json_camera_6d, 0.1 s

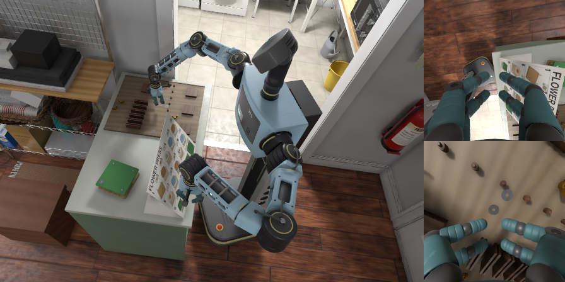R -325 -235 1666, -10 56 83, 40 78 -48, 18, tips 19 -17 109, 19 17 110, -19 17 109, -19 -17 109. L -78 203 1052, -9 55 83, -96 -26 7, 15, tips 18 15 131, 19 -16 131, -19 -15 131, -19 16 131. Base. Camera 2142, 9 -55 -83
{"right": {"position": [-0.325, -0.235, 1.666], "rotation": [0.913, -0.281, 0.295, 0.396, 0.782, -0.481], "gripper": 0.018, "thumb": [0.019, -0.017, 0.109], "index": [0.019, 0.017, 0.110], "middle": [-0.019, 0.017, 0.109], "ring": [-0.019, -0.017, 0.109]}, "left": {"position": [-0.078, 0.203, 1.052], "rotation": [-0.252, 0.792, -0.556, -0.964, -0.257, 0.070], "gripper": 0.015, "thumb": [0.018, 0.015, 0.131], "index": [0.019, -0.016, 0.131], "middle": [-0.019, -0.015, 0.131], "ring": [-0.019, 0.016, 0.131]}, "base": [0.000, 0.000, 0.000]}

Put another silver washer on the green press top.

{"right": {"position": [-0.326, -0.230, 1.674], "rotation": [0.913, -0.282, 0.296, 0.397, 0.782, -0.480], "gripper": 0.018, "thumb": [0.019, -0.017, 0.109], "index": [0.019, 0.018, 0.110], "middle": [-0.019, 0.017, 0.109], "ring": [-0.019, -0.018, 0.109]}, "left": {"position": [-0.078, 0.203, 1.052], "rotation": [-0.252, 0.792, -0.555, -0.964, -0.257, 0.070], "gripper": 0.015, "thumb": [0.018, 0.016, 0.131], "index": [0.019, -0.016, 0.131], "middle": [-0.019, -0.015, 0.131], "ring": [-0.019, 0.016, 0.131]}, "base": [0.000, 0.000, 0.000]}
